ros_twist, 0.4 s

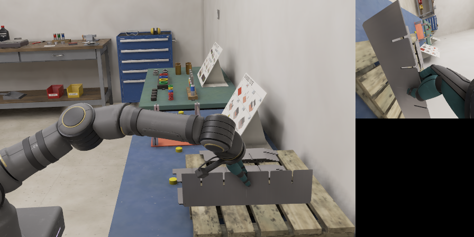R 669 58 1005, 50 -2 -87, 2 100 0, 0, tips 13 33 104, 20 45 105, 6 44 105. Base. Camera 482 -742 1444, 3 95 -32, 100 -4 -3

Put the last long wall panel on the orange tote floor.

twist: {linear: {x: -0.152, y: 0.003, z: 0.006}, angular: {x: 0.00, y: 0.00, z: 0.00}}
gripper: {position: 0.000}
thumb: {thumb_x: 0.000, thumb_y: 0.000, thumb_z: 0.000}
index: {index_x: 0.000, index_y: 0.000, index_z: 0.000}
middle: {middle_x: 0.000, middle_y: 0.000, middle_z: 0.000}
cmd_vel: {linear: {x: 0.000, y: 0.000}, angular: {z: 0.000}}
